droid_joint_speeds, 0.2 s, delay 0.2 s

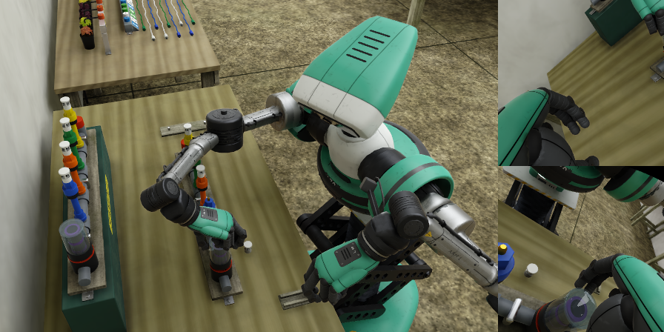R joints 114 -2 -78 44 126 -114 -100, 517 53 130, -4 1 -100, -94 35 4, 54, tips 15 12 124, 23 81 125, 6 82 125, -10 40 66, -21 39 59. L joints -14 88 77 122 102 -93 19, 419 334 244, 0 0 -100, -97 25 0, 35, tips 15 -22 124, 24 -72 125, 6 -72 125, -10 -40 66, -22 -39 59. Torso joints 117. Base. Camera 783 714 1001, -34 -66 -67, -88 47 -1

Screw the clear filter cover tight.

[0.00, -0.01, 0.00, -0.02, 0.00, 0.01, 0.01, 0.53, 0.000, 0.012, 0.000, 0.000, -0.013, 0.000, 0.003, -0.010, 0.000, 0.000, 0.000, 0.000, 0.000, 0.000, 0.000, 0.00, -0.01, 0.00, 0.00, 0.00, 0.00, -0.01, 0.63, 0.000, 0.000, 0.000, 0.000, 0.000, 0.000, 0.000, 0.000, 0.000, 0.000, 0.000, 0.000, 0.000, 0.000, 0.000, 0.000, 0.000, 0.000, 0.00]
